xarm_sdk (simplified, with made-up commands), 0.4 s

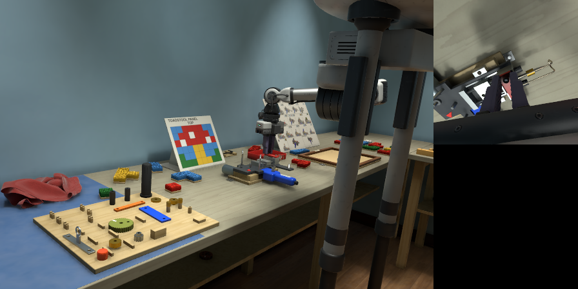R 633 -210 90, 0 0 -100, -16 -99 0, 15. Base. Camera -254 925 397, 71 -68 -20, -68 -73 7
arm.set_servo_cartesian([632.7, -210.2, 90.1, 180.0, 0.1, -9.4])
arm.set_gripper_position(119)
base.move(0.0, 0.0, 0.0)

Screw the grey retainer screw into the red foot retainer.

arm.set_servo_cartesian([632.3, -210.6, 89.7, 180.0, 0.2, 42.9])
